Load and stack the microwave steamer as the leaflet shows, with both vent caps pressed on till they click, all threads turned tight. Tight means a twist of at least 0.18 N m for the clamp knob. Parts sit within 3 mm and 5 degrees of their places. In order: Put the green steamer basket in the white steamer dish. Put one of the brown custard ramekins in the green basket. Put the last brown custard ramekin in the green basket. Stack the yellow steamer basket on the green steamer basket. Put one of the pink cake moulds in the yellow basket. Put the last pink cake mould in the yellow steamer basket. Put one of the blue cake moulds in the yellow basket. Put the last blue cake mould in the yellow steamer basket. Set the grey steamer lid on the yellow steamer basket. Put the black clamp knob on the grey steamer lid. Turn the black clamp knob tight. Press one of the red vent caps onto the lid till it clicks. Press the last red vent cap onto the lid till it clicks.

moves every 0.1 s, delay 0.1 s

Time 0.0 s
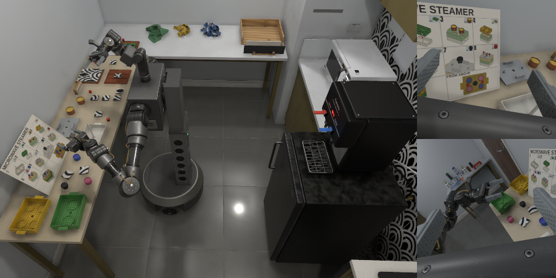C549 R317762615474511404413539529110e323794727 L295810516415519549550499587110e394827446

hold
R500497500 L500497500
R500490500e500490500 L500490500e500490500
R500482500e500482500 L500482500e500482500
R501476500e500477500 L501476500e500476499
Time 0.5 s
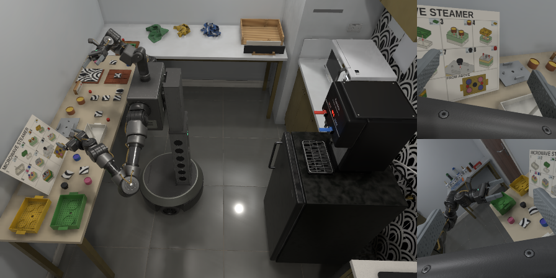C549 R317757615474511404413539529110e323789727 L295806516415519549550499587110e394823446

R501476500e500476499 L501475500e499475498
R500478500e500479500 L500478500e499478499
R500481500e500482500 L500482500e500482501
R500487500e501486501 L500488500e502489503
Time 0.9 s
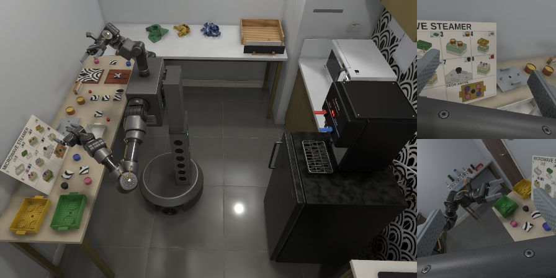C549 R317748615474511404413539528110e323780727 L295797516415519549550499587110e394813445

Le502496503
L500499500
hold
hold
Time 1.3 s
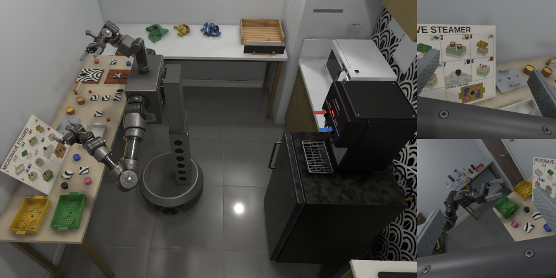C549 R317746615474511404413539529110e324778727 L295796516415519549550499587110e394812446

hold
L497508489498493497460e507484494
L494516476497487494460e514469490
L493520471497484493460e514456489
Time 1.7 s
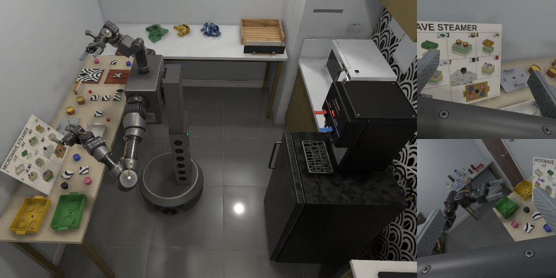C549 R317746615474511404413539528110e324778727 L294799511412524540541499591100e397806444

L493519471497483493460e508452490
L493518474497483492460e497455491
L494518475498483492460e490463495
L495518475498482491473
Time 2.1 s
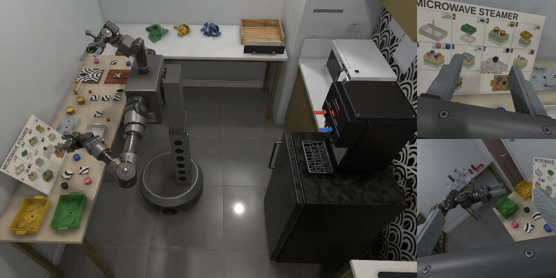C549 R317746615474511404413539529110e324779727 L291807500408535517518499598043e398788441

L495518476499482491500
L496516476499482492500
L496517476500483491500
L497516477500483491500
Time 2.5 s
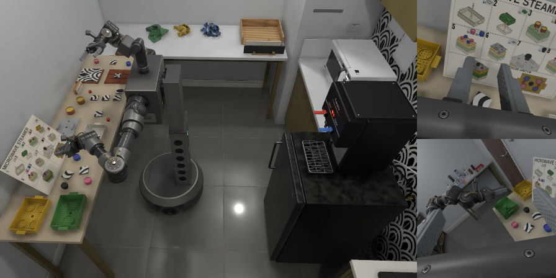C549 R317746615474511404413539529110e324778727 L289814490412547494492499600030e386776441

L497516477501482491500
L497515477501482491500
L497515477502482491500e459457519
L498515477502482492500e461454523
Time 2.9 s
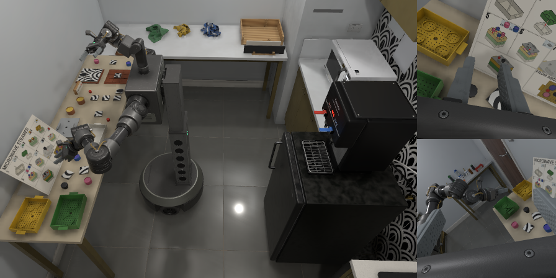C549 R317746615474511404413539529110e324778727 L288821480422558474467499595030e369761446

L499514477502482492500e465460524
L500514478503482492500e469468523
L500515480504482492500e474474521
R500500500 L499514480505483492500e478481520
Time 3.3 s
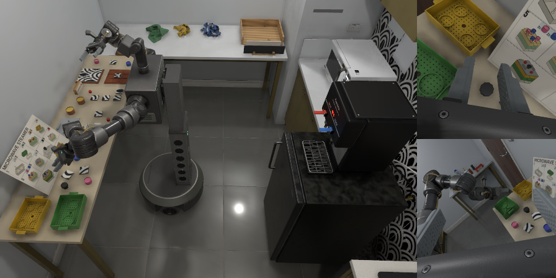C549 R317746615474511404413539529110e324778727 L287827471438567459444499583030e357747455

L499514479505483493500
L499514480505483494500
L499515481506483494500e484495512
L499515481507482494500e485493513
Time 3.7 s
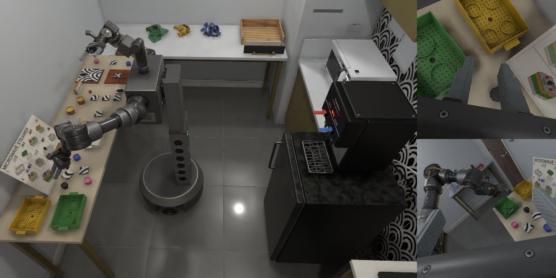C549 R317746615474511404413539529110e324778727 L287833463456576451425499566030e350744460

L499514482506483494500
L499514481506483495500
L498515481507483496500
L498516481508483496500
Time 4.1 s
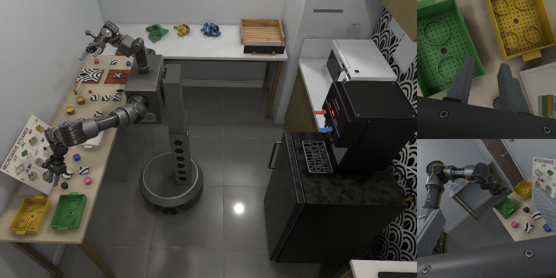C549 R317746615474511404413539529110e324778727 L286840454475583450411500545030e344745463

L498516481508483497500
L498516480508483497500
L498517481508483498500
L497519481508483498500
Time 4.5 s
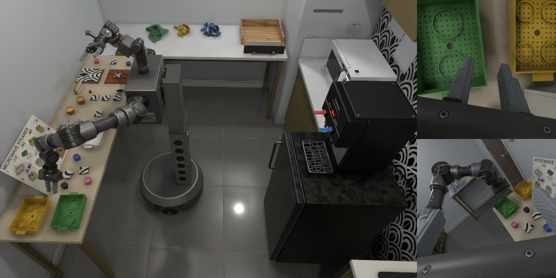C549 R317746615474511404413539529110e324778727 L285847446491590457402500521030e340750464

L497521481508483499500
L498524484508484500500e488517504
L499524488507486500500e488516505
L500515493504492500500e492509504
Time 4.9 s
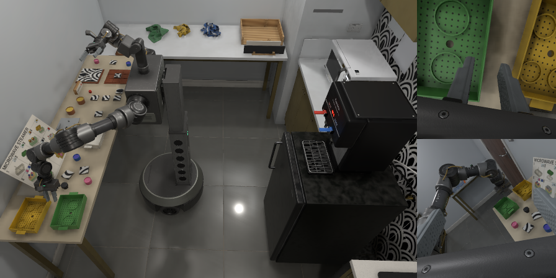C549 R317746615474511404413539529110e324778727 L285857439501594467400500497030e335757466

L500505498501497500500e497505501
Le501501499
hold
hold
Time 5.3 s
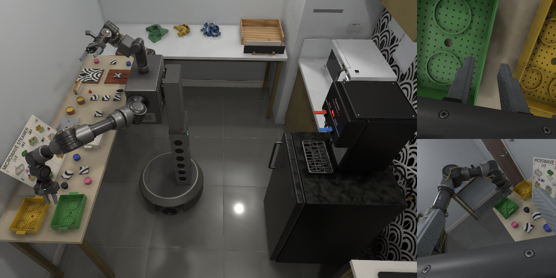C549 R317746615474511404413539529110e324778727 L285858439502595468400500494030e334758466

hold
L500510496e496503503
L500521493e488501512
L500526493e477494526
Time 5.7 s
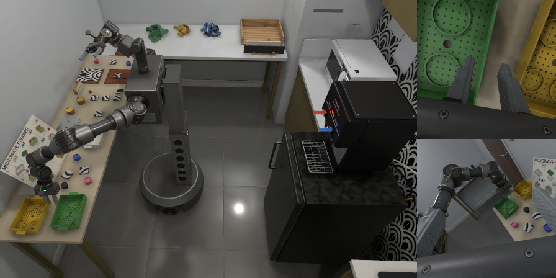C549 R317746615474511404413539529110e324779727 L285863437502595467400500494030e332759468

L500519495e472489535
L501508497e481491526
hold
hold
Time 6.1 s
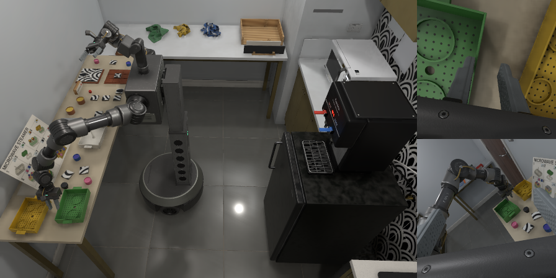C549 R317747616474511404413540529110e324779727 L285867436502594467400500494030e324756478

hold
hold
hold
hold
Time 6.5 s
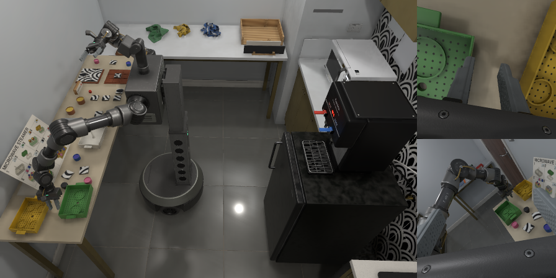C549 R317746615474511404413539529110e324779727 L285868436502595467400500494030e324756478

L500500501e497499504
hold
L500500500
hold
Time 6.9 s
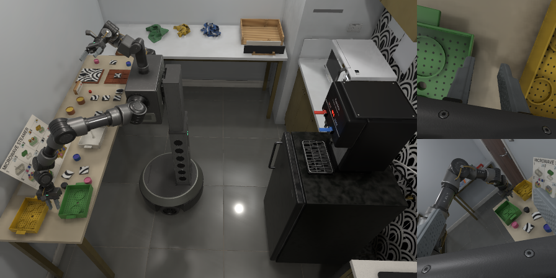C549 R317746615474511404413539529110e324778727 L285868436502595467400500495030e323756479

hold
L500499499
L500496496500500501500
L499491491499501502500
L499486484498501504500e511493489
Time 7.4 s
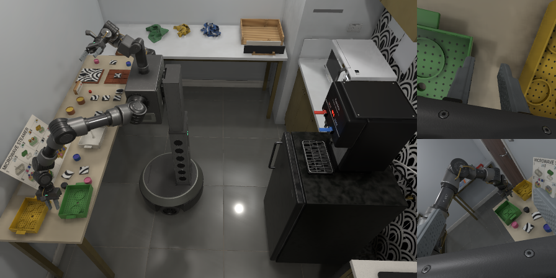C549 R317746615474511404413539529110e324778727 L284866434500594467400499495030e324755478

L499480477497502505500e517490484
L501475471495502506500e521488481
L502470466494502507500e526486479
L505468462494502508500e532487475
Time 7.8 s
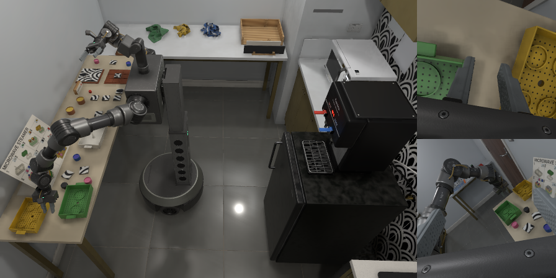C549 R317746615474511404413539528110e324779727 L285856422491592461401490498030e333750470

L509466459493503508500e537488473
L514467458492503508500e541491472
L519468457491502507500e545496471
L523472458491502506500e549502470
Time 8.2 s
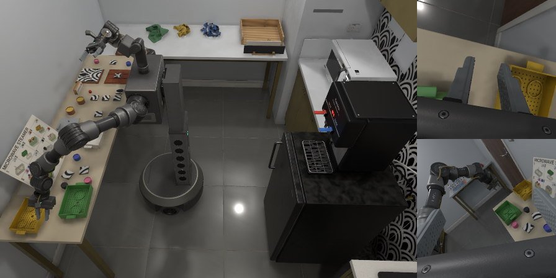C549 R317746615474511404413539528110e324779727 L290842405480585452402479504030e351746459

L526477460491502505500e550507472
L527485465491502504500e549515474
L527492471492502502500e549525475
L525499477493503500500e545532478
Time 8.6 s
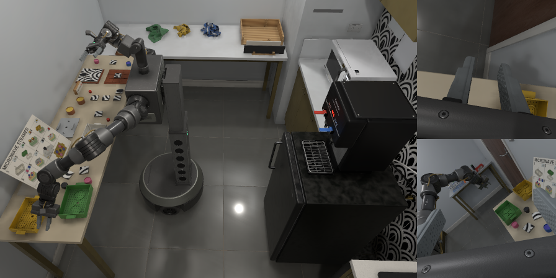C549 R317746615474511404413539528110e324779727 L302834390473578443404474510030e372752447

L522506484494504499500e540537482
L516512492494505498500e533542486
L508516500495506497500e524549489
L501518507496507496500e517552493
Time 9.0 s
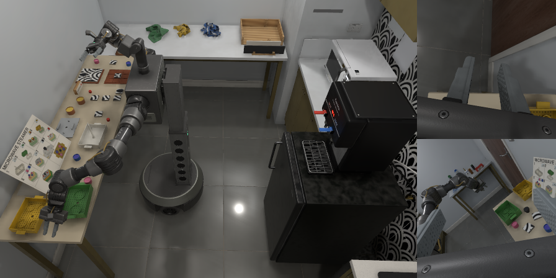C549 R317746615474511404413539528110e324779727 L309839386471574439404478519030e387770441

L493519513497508495500e507552498
L485517519497509495500e498551502
L481515522497510495500e493548505
L474511526497511496500e487546508
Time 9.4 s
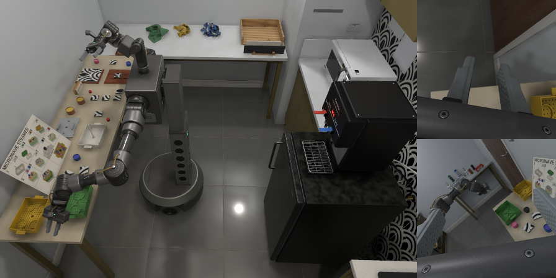C549 R317746615474511404413539529110e324778727 L304846393468573440406486532030e388791441

L471507528497512496500e482540510
L469503528496512496500e479533511
L469500528496511497500e478529512
L471497527496510497500e477524512
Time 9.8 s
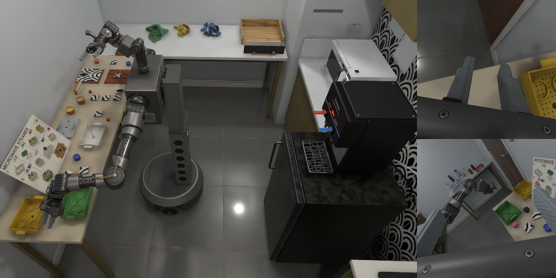C549 R317746615474511404413539529110e324778727 L291848405463573442413494549030e379807446

L474494524497509498500e478519512
L477493521497508498500e480515511
L481493517497507499500e484510509
L486495513498505499500e489507506
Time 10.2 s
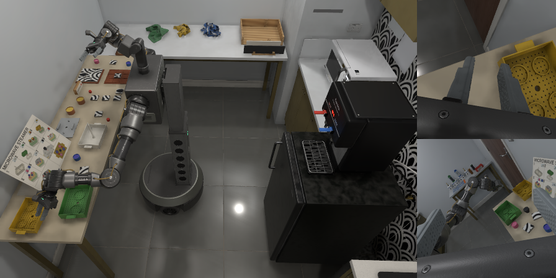C549 R317746615474511404413539529110e324778727 L280846414458571444419499559030e370813450

L492496508499503499500e493504504
L496498504
hold
hold
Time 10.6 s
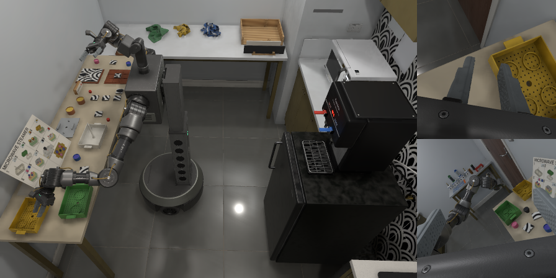C549 R317746615474511404413539529110e324778727 L278845416457571444421500561030e368814452

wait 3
L501500499
hold
hold
R500501500500500500466 L501500501
R496506502501501500500 L502501504501497499500
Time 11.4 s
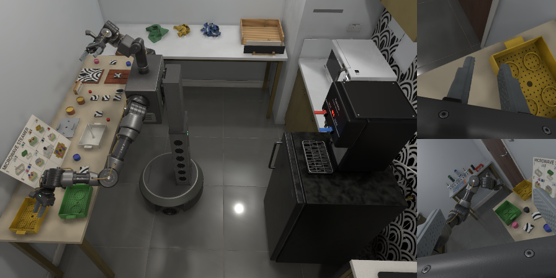C549 R317746615474511404413539529110e324779727 L278845415457571444421500561030e368814451

R491512503503502500500 L502502508503495498500
R488515504503502500500 L496500514504495499500e482489502
R487516504503502500500 L497501514503494498500e487468492
R487517505504503500500 L505503509503492497500e491457489
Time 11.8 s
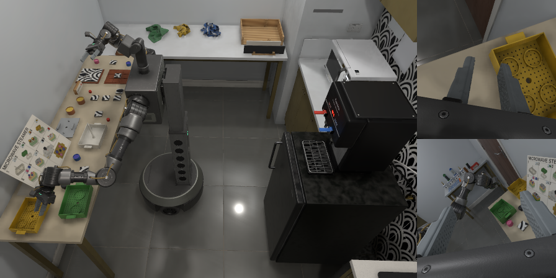C549 R313752616471514405413538532076e324782728 L278845420462574444417499556030e362809452

R486519506505504500500 L509504506504492497500e491457492
R485521506505504499500 L507504507505492497500e488461496
R484522505506504499500 L505504508505492497500e486467500
R481524506506504499500 L504504509505492497500e486469502
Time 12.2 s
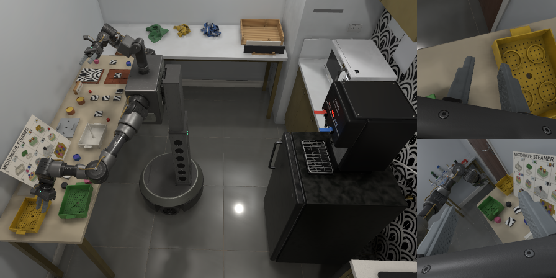C549 R307760618467521408415536539076e326785729 L280847423471578445411499546030e358793449

R478528507508505499500 L504506512506490497500e482468505
R476533509509506499500 L505505513507489497500e480469508
R472537510510508498500 L505505513508487497500e479473510
R468542511512509497500 L506506515509486497500e478477511
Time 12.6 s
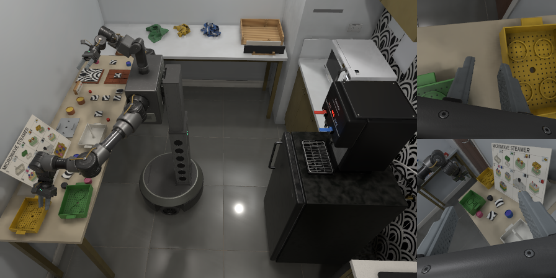C549 R297773621460532414419532549076e326788729 L282849428482584449405499531030e351780452

R466545512514510496500e496499496 L505508517510485497500e479482513
R466547513514510496500e497493498 L505509517510484497500e482488511
R466546514514511495500e497488498 L505513515510484498500e484493511
R466546514514511494500e494486494 L505518512510484499500e486499510
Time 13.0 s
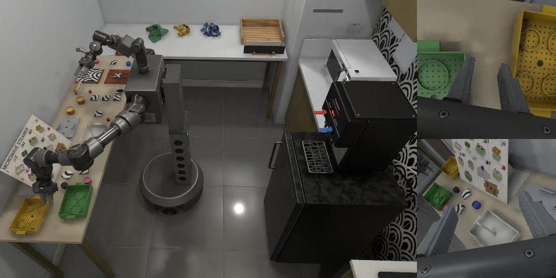C549 R283792626451550428429525566076e324787727 L284852435496591459400499509030e343774457

R466546513514511493500e490488490 L503515507508488500500e492501506
R466546513514511493500e487489485 L501508503504494500500
R467546514513511492500e487489485
R467545514512511492500e486487482 L500500500e500499500
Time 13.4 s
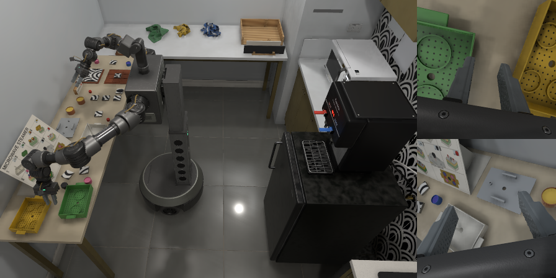C549 R268812632448568448442516580076e320782722 L285857437501594467400499494030e341775458

R468545514512511491500e483492478
R468545514511511491500
R467545513510510491500
R467546513510510491500
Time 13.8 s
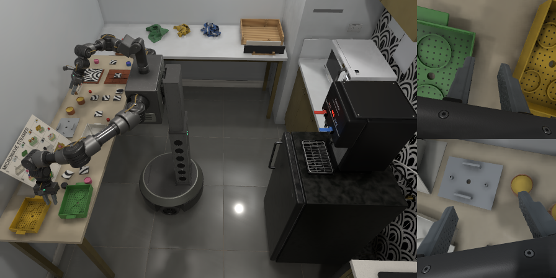C549 R254832638451582469457509590076e313782712 L285857437501594467400500494030e340775458

R469545512509509491500
R471544511507508491500
R476541508506507493500
R483537505505506494500
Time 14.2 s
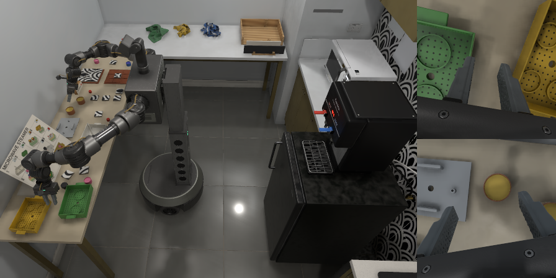C549 R242851643460591485469502595076e307787698 L285857437501594467400500494030e340775458

R490526502503504496500
R495511500
R499502500
hold
